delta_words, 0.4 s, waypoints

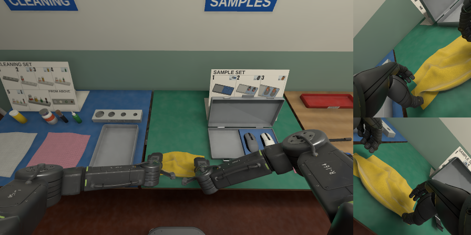R 93 737 266, 0 100 0, 0 0 100, 38, tips 12 14 104, 18 64 105, 3 65 105, -11 65 102, -23 67 92. L -78 733 286, 0 100 0, -1 0 -100, 44, tips 13 -11 105, 18 -67 105, 3 -68 105, -10 -68 102, -23 -70 92. Base. Head 0 52. Camera 799, 0 79 61, 100 0 0

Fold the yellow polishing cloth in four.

R right 2 down 48 near 2 close 1t500501500i500500500m500500500r500500500l500500500 L down 42 near 3 open 1t500500500i500500500m500500500r500499500l500500500 B500500500 E499500
